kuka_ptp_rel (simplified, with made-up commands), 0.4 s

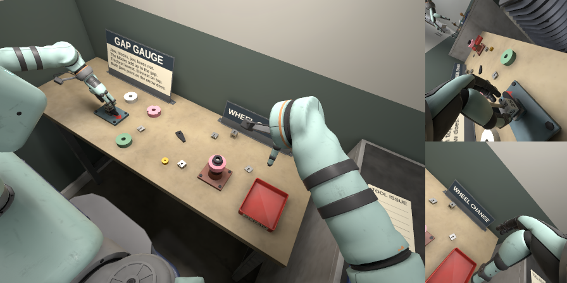R joints 80 90 -47 121 -129 94 -154, 485 -279 1094, 0 0 -100, 100 0 0, 81, tips 13 -10 103, 18 89 104, 3 90 105. L joints 37 89 -40 93 147 -71 -69, 458 393 890, 17 1 -99, -7 100 0, 34, tips 13 -16 104, 18 -63 105, 3 -62 105. Torso joints 221. Base. Camera 111 -298 1507, 55 30 -78, 56 -83 8

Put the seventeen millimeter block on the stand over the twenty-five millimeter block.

R: PTP_REL {A1 0.05, A2 -0.14, A3 -0.08, A4 -0.13, A5 -0.08, A6 0.05, A7 -0.05}
L: PTP_REL {A1 6.60, A2 2.18, A3 1.12, A4 6.98, A5 0.25, A6 -3.35, A7 11.95}
L: GRIP(37.9)
L: SET_thumb({thumb_x -0.1, thumb_y 1.7, thumb_z 0.0})
L: SET_index({index_x 0.0, index_y -1.9, index_z 0.0})
L: SET_middle({middle_x 0.0, middle_y -1.4, middle_z 0.0})
